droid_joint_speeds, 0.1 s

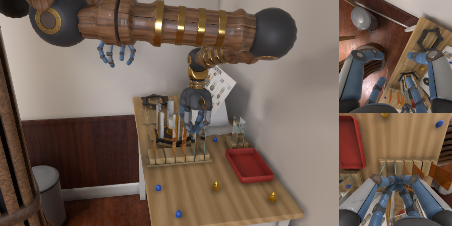R joints 44 89 -114 117 78 -69 -33, 570 -166 138, 0 0 -100, -31 95 0, 4, tips 0 -12 178, 12 1 178, 1 11 178, -11 -1 178. L joints 75 82 -88 130 85 -96 -85, 511 345 301, 0 0 -100, 76 65 0, 95, tips 0 58 179, 58 1 178, 0 -57 178, -57 0 179. Torso joints 405. Camera -122 -893 694, 55 71 -44, 80 -60 3

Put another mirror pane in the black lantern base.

[0.05, 0.14, 0.20, 0.11, 0.20, -0.13, 0.03, 1.00, 0.000, 0.000, 0.000, 0.000, 0.000, 0.000, 0.000, 0.000, 0.000, 0.000, 0.000, 0.000, 0.00, 0.00, 0.00, 0.00, 0.00, 0.00, 0.00, 0.51, 0.000, 0.000, 0.000, 0.000, 0.000, 0.000, 0.000, 0.000, 0.000, 0.000, 0.000, 0.000, 0.000]
